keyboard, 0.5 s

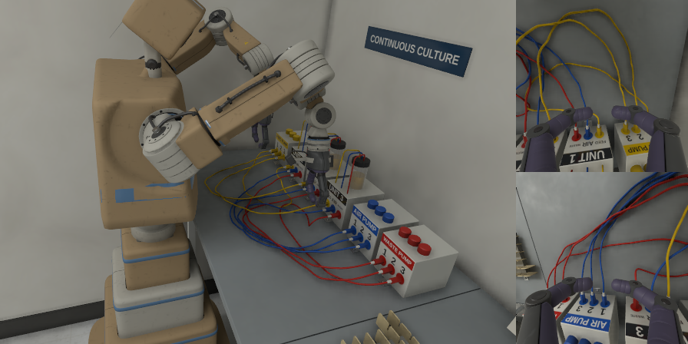R 189 513 831, 6 96 -27, -17 27 95, 24, tips 0 -20 131, 0 20 131. L 36 499 1177, -4 99 10, -34 -11 93, 24, tips 0 21 130, 0 -20 131. Base. Camera 635, 3 46 89, 100 -7 0

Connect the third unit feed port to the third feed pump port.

R> a11 r10 s7 x1
